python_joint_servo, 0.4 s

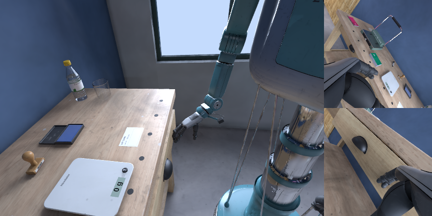R joints -15 23 -31 41 53 39 -4, 198 -375 731, 33 -4 -94, 92 -22 33, 96, tips 15 -10 124, 24 103 125, 5 101 126. L joints -21 29 -4 128 69 -41 58, 337 119 1151, 8 -99 -14, -92 -12 37, 96, tips 15 12 123, 21 -106 124, 4 -106 125. Torso joints 530. Camera 599 114 1369, -42 -70 -58, -82 56 -9
right.servo_j([-0.265, 0.403, -0.537, 0.710, 0.932, 0.677, -0.066])
right.gripper.move(0.096)
right.move_thumb(0.015, -0.010, 0.124)
right.move_index(0.024, 0.103, 0.125)
right.move_middle(0.005, 0.101, 0.126)
left.servo_j([-0.362, 0.514, -0.071, 2.239, 1.199, -0.713, 1.014])
left.gripper.move(0.096)
left.move_thumb(0.015, 0.012, 0.123)
left.move_index(0.021, -0.106, 0.124)
left.move_middle(0.004, -0.106, 0.125)
torso.move(0.530)

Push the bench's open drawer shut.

right.servo_j([-0.160, 0.351, -0.468, 0.595, 0.990, 0.623, -0.067])
right.move_thumb(0.015, -0.009, 0.123)
right.move_middle(0.004, 0.106, 0.125)
left.servo_j([-0.360, 0.513, -0.072, 2.239, 1.196, -0.714, 1.016])
